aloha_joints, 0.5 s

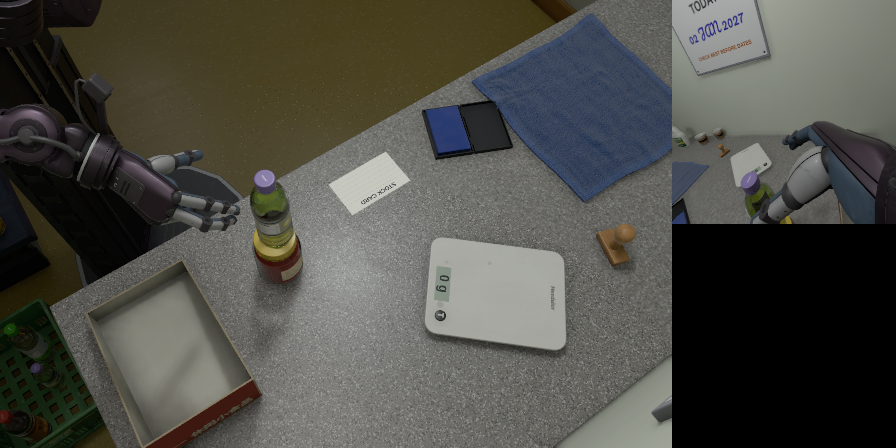R joints 68 128 -73 138 49 -30 124, 353 -413 312, 70 40 -59, 49 -87 0, 81, tips 13 -10 103, 20 87 105, 5 90 105, -8 34 55, -18 33 50. Torso joints 778. Camera 506 -807 958, 0 46 -89, 100 -1 -1
[1.188, 2.228, -1.268, 2.410, 0.860, -0.522, 2.159, 1.00, 0.013, -0.010, 0.103, 0.020, 0.087, 0.105, 0.005, 0.090, 0.105, -0.008, 0.034, 0.055, -0.018, 0.033, 0.050, 0.778]

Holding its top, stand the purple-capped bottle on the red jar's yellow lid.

[1.048, 2.397, -1.199, 2.374, 1.070, -0.319, 2.011, 1.00, 0.013, -0.010, 0.103, 0.020, 0.089, 0.104, 0.005, 0.090, 0.105, -0.008, 0.034, 0.055, -0.017, 0.033, 0.050, 0.778]
